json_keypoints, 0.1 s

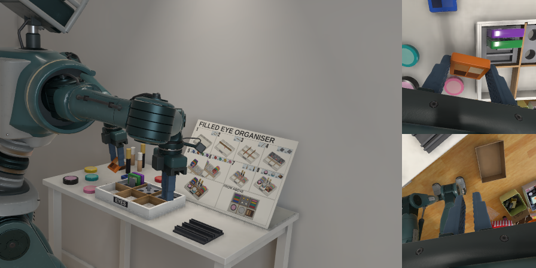R 298 -302 159, 0 0 -100, -5 -100 0, 13. L 368 186 111, 15 2 -99, 5 -100 -2, 53. Base. Camera -296 -1292 604, 56 80 -23, 83 -56 7
{"right": {"points": [298.4, -302.4, 279.4, 299.0, -285.4, 159.5, 297.4, -318.2, 159.4]}, "left": {"points": [350.5, 183.3, 229.3, 369.9, 149.7, 110.0, 366.6, 222.7, 111.3]}, "base": [0.0, 0.0, 0.000]}

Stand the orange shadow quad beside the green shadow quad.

{"right": {"points": [298.3, -302.2, 279.5, 299.0, -285.1, 159.6, 297.4, -318.0, 159.4]}, "left": {"points": [326.0, 158.2, 230.5, 376.0, 132.5, 119.1, 366.8, 200.0, 120.2]}}
